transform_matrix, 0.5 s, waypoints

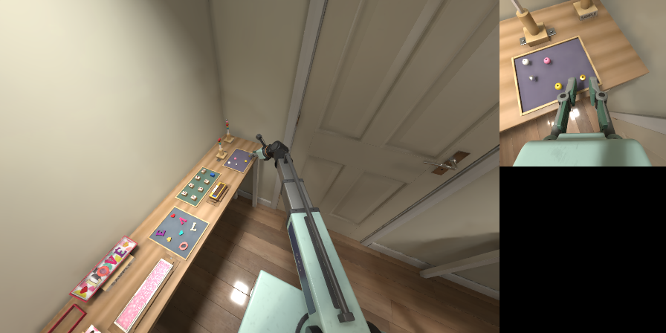R 710 494 868, 26 73 -64, 94 -34 0, 21. Camera 27 203 1569, 61 28 -74, 42 -91 0
matrix: 0.218 0.940 0.263 0.710 0.598 -0.341 0.725 0.494 0.772 -0.001 -0.636 0.868; gripper: 0.021

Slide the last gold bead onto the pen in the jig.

matrix: 0.218 0.940 0.263 0.719 0.598 -0.341 0.725 0.522 0.772 -0.001 -0.636 0.844
